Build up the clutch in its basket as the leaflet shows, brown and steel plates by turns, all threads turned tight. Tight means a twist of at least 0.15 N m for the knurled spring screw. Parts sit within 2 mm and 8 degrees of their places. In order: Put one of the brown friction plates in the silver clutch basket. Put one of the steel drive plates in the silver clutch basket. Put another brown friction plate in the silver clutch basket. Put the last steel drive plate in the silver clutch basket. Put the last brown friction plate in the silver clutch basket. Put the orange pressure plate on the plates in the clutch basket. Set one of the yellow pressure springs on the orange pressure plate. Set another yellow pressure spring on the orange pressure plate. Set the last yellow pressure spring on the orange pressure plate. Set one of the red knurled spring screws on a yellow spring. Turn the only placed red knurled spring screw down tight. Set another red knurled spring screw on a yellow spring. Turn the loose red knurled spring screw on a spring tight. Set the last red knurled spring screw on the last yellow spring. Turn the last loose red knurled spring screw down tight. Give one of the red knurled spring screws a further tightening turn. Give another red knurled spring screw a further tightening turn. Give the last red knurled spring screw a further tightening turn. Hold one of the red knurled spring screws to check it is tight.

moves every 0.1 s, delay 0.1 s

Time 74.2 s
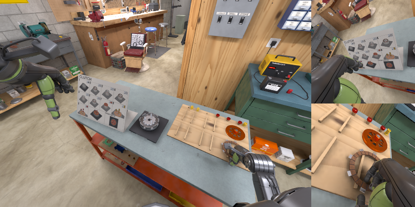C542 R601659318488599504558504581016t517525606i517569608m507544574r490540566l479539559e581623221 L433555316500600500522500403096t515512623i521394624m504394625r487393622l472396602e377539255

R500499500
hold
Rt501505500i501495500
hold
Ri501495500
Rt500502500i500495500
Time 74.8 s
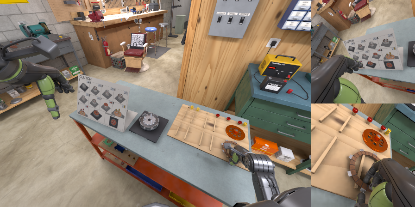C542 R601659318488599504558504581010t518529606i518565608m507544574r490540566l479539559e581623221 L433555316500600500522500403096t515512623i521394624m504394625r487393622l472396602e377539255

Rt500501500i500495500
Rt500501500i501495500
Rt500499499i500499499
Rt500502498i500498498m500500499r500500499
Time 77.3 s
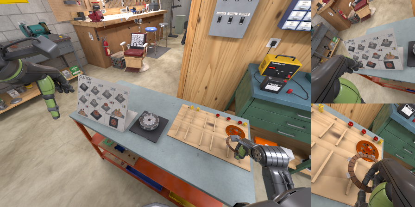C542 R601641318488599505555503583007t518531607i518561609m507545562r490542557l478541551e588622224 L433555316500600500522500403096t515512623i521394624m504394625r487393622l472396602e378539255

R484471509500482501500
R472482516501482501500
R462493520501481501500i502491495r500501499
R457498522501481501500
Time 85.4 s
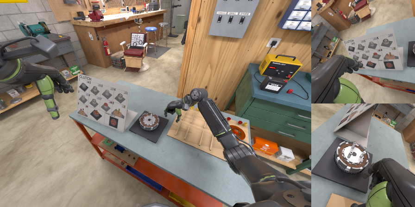C542 R529631364493599487419502558036t515513625i515584625m506543574r490540566l478539560e580609295 L433555315500600500522500403096t515512623i521394624m504394625r487393622l472396602e378539255

R555504496501508498500i500488500
R555503495502508498500t500502499i500496499l501500499
R556502495502508498500t500501500i500496500l501500500
R556503494501508498500t500501500i500496500
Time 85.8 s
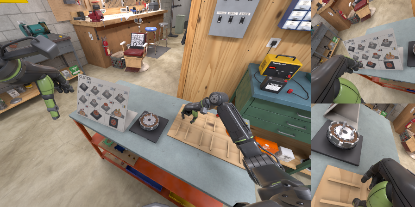C542 R552633363494599490426502567023t515521624i515574625m506543574r490540566l479539559e594609286 L433555315500600500522500403096t515512623i521394624m504394625r487393622l472396602e378539255

R555503495501509498500t501506499i501492499m500500498r500500498l500500499
R554503495502509498500t500502500i500498500m500501500r500499500l500499500
R555503495502508498500t500499500i500501500m500500501r500500501l500500501e516495482
R555504494501508498500t499498501r500500501l500500501
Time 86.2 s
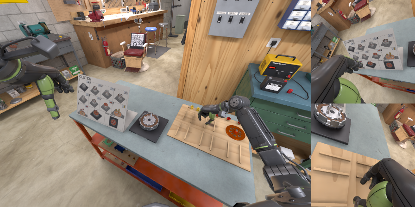C542 R576635362495600493435502576017t515524624i515569625m506544573r490540565l479539559e604606277 L433555315500600500522500403096t515512623i521394624m504394625r487393622l472396602e377539255

R554504494501508498500m500500501
R555503495502508498500
R555503494502508498500
R554503494501509498500
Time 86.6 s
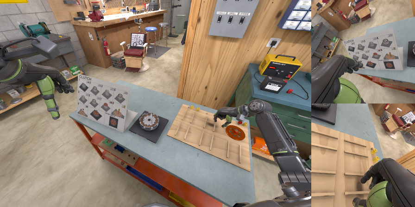C542 R600637360496600496445501584020t515522625i515571625m506543574r490540566l479539560e610603270 L433555315500600500522500403096t515512623i521394624m504394625r487393622l472396602e377539255

R553503494501509497500
R548508495502508497500
R540513495502507498500
R525517496501506498500
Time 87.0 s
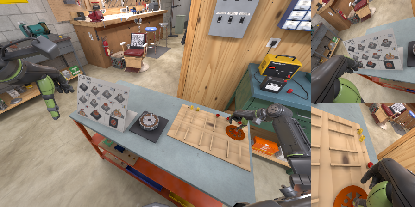C542 R621640359498600499456500590020t515522625i515571625m506543574r490540566l479539560e614600267 L432555315500600500522500403096t515512623i521394624m504394625r487393622l472396602e377539255

R510518498501505498500
R501512498
hold
R499498499
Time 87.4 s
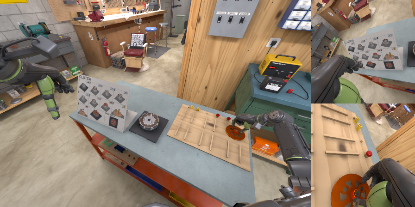C542 R626646358500600500461500592020t515522625i515571625m506543574r490540566l479539560e613602266 L432555315500600500522500403096t515512623i521394624m504394625r487393622l472396602e377539255

hold
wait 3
R498497499
hold
R499498499
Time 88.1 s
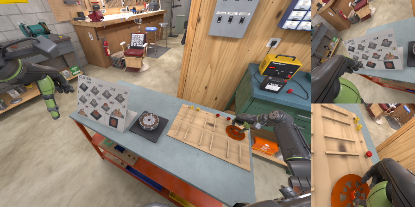C542 R626646359500600500461500592020t515522625i515571625m506543574r490540566l479539560e613602266 L432555315500600500522500403096t515512623i521394624m504394625r487393622l472396602e377539255

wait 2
Re495505503
R499499499e488511507
Re483515510
R499499499499500500500e481515511
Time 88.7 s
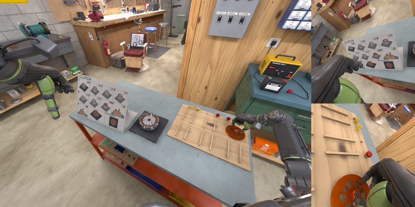C542 R626646359500600500461500592020t515522625i515571625m506543574r490540566l479539560e611604267 L432555315500600500522500403096t515512623i521394624m504394625r487393622l472396602e377539255

R499499498e485511509
hold
hold
hold
